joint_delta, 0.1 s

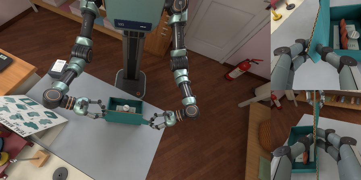R joints 52 6 55 66 -102 14, 653 -92 291, 0 87 -50, 100 -1 -2, 0, tips 0 -8 145, 12 6 146, -12 6 146. L joints 42 13 53 68 -88 -8, 666 168 187, 20 -82 -53, -97 -9 -23, 0, tips 0 7 145, 12 -9 147, -12 -8 147. Torso joints 771. Base. Camera 820 40 914, -44 2 -90, -8 99 7

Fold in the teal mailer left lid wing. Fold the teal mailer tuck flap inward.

R417511642515541443500t500516492i500487494m500487494 L499501502501501501500t500483492i500513494m500515494 B500500500
